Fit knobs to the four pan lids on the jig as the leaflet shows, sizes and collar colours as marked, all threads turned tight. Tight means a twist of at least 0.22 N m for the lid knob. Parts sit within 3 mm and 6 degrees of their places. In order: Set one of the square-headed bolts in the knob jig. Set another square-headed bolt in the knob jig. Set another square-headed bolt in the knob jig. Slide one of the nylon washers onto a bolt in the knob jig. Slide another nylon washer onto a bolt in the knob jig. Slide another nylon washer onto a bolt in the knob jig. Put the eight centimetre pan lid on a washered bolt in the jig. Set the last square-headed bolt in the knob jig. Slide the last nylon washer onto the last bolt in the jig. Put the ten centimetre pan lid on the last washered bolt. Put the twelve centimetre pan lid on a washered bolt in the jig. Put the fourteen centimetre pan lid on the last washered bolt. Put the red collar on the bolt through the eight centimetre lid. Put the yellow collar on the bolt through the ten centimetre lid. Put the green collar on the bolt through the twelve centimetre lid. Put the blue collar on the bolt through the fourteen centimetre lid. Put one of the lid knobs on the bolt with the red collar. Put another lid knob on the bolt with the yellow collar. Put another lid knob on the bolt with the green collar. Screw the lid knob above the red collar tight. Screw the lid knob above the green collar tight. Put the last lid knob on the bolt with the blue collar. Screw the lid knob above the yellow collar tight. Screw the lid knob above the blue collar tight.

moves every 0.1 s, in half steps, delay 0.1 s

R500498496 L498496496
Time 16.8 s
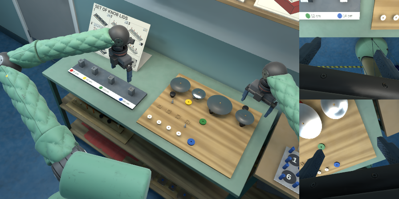C550 R626722431500600500568500426110e645683306 L474714470500600500567500426110e353690451

Le508496505
Le511514513
Le511520515
R498496498 L500498498e511520515
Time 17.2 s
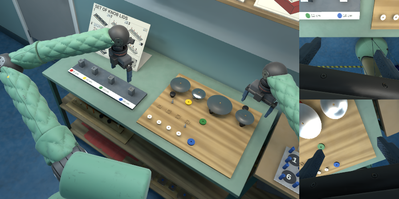C550 R626722431500600500568500426110e645684306 L474714470500600500567500426110e353693453

Le513514513
Le509512511
hold
Le507508509
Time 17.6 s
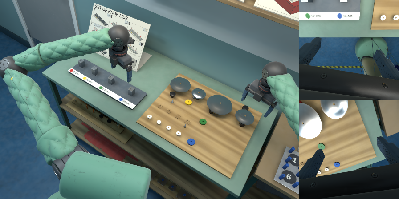C550 R626721431500600500568500426110e645683307 L474714470500600500567500426110e355699455

hold
Le509508509
hold
Le507504507
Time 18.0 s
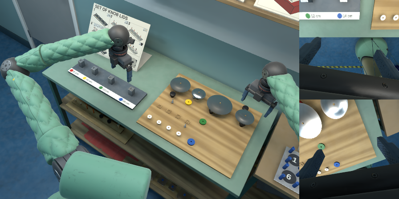C550 R626722431500600500568500426110e645683307 L474714470500600500568500426110e356702457

hold
Le507504507
hold
hold
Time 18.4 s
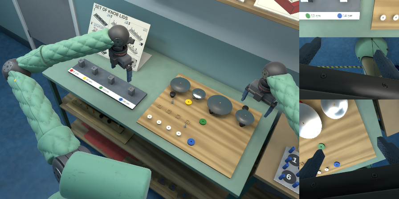C550 R626721431500600500568500426110e645683307 L474714470500600500568500426110e357704458

Le507502507
hold
hold
Le507506507
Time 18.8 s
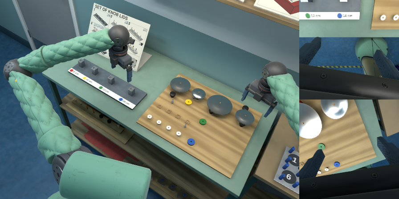C550 R626721431500600500568500426110e645683306 L474714470500600500567500426110e357705458

hold
hold
hold
Le506504506
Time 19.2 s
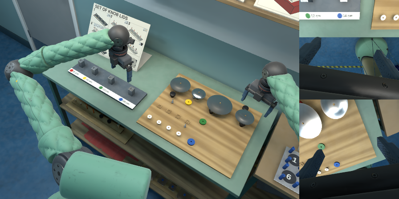C550 R626721431500600500568500426110e645683307 L474714470500600500568500426110e358707459

hold
hold
Le507502507
hold
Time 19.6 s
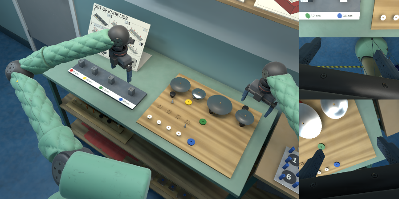C550 R626722431500600500568500426110e645683306 L474714470500600500568500426110e358708459

hold
hold
hold
R496496476
R490494453
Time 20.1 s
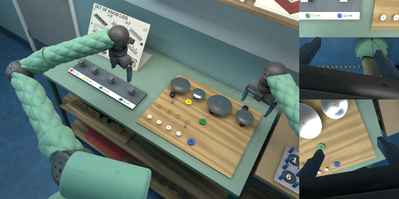C550 R626721431500600500568500426110e645683306 L474714470500600500568500426110e358708459

R486490429
R481490416
R477488406e518500431
R476488400e516498425
